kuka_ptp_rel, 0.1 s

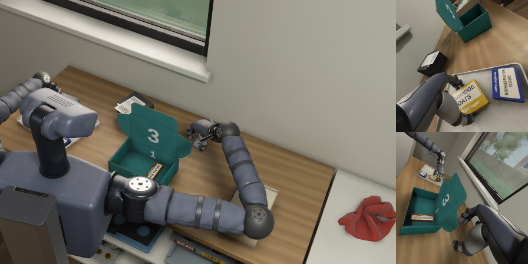R joints 75 93 -67 120 110 -50 -20, 449 -321 1007, 15 14 -98, 72 67 21, 45, tips 15 17 124, 24 77 125, 6 77 125, -10 40 66, -21 39 59. L joints 65 36 -65 55 104 -74 -74, 625 238 800, 0 0 -100, -12 99 0, 65, tips 15 -4 125, 24 -84 126, 6 -84 125, -10 -40 60, -21 -40 54. Torso joints 631. Base. Camera -668 -455 2160, 71 8 -70, 20 -98 8

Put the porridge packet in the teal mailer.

R: PTP_REL {A1 0.01, A2 0.05, A3 0.01, A4 0.04, A5 0.03, A6 0.01, A7 -0.02}
R: GRIP(45.2)
L: PTP_REL {A1 0.78, A2 0.65, A3 0.32, A4 1.50, A5 -0.11, A6 -0.80, A7 1.46}
L: GRIP(50.6)
